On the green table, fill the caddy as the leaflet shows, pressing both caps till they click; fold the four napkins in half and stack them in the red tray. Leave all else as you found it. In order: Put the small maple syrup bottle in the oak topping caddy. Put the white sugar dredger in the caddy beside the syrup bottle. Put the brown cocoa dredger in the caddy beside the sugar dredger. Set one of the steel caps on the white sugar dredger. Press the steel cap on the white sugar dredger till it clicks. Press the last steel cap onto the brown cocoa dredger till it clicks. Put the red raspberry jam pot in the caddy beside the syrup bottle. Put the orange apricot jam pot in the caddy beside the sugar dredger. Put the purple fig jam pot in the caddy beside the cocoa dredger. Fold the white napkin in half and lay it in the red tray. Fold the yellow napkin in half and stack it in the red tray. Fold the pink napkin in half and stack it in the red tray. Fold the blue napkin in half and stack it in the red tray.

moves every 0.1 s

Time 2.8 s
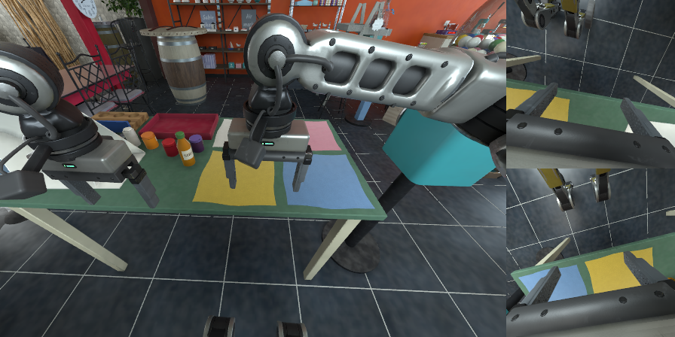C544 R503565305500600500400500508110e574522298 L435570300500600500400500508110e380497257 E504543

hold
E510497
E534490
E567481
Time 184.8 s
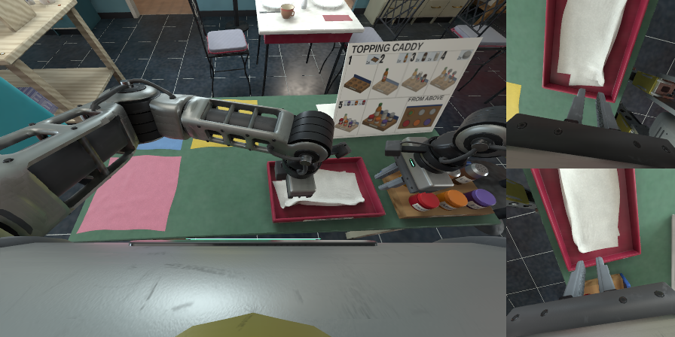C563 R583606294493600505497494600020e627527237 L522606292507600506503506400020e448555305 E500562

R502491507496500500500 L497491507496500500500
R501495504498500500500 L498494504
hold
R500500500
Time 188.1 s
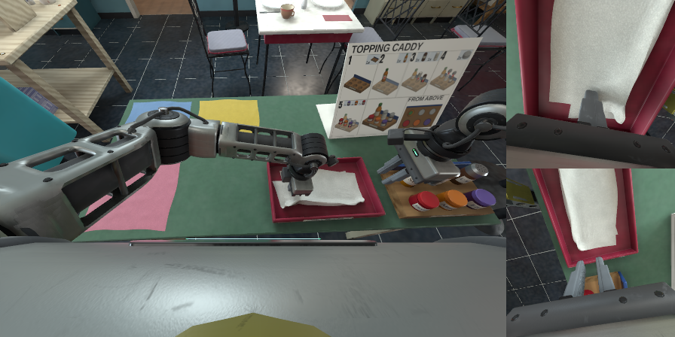C563 R583603296493600500497500600020e627529239 L529632300500600499503499400000e458564299 E500562

hold
L499502498500499500500
L499502495500498500500
L499501494500497500500
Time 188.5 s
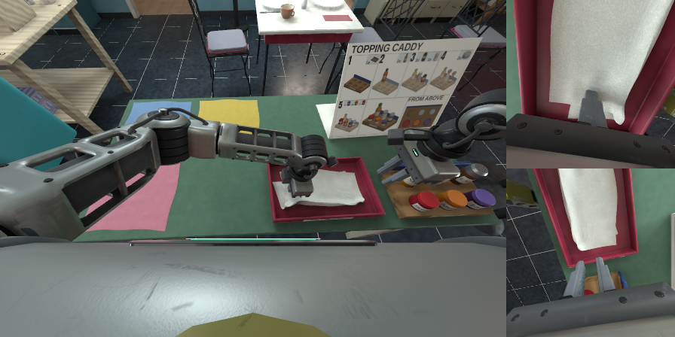C563 R583603296493600500497500600020e627529239 L529633299500600500504500400000e458564299 E500562

L498502494500497500500
L498502494
L498501494500498500500
L499501496
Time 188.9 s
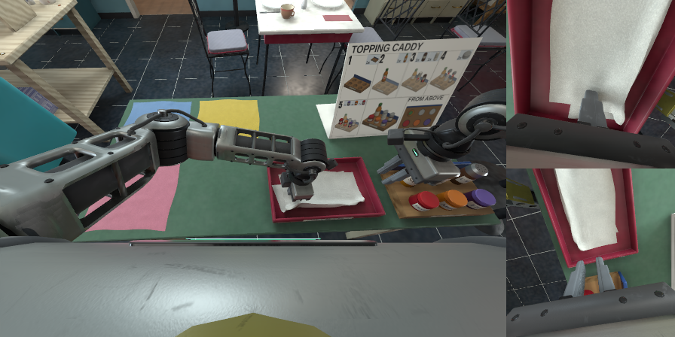C563 R583603296493600500497500600020e627529239 L528632297500600500508500400000e457565299 E500562

hold
hold
L500502501
L501502503499502500500
L501502506499503500500
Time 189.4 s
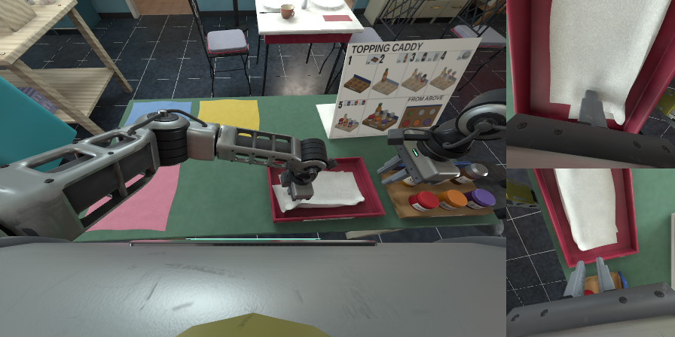C563 R583603296493600500497500600020e627529240 L528633297500600500506500400000e457565299 E500562

L502502508500504500500
L502502508500504500500
L501501508500503500500
L501502508500503500500
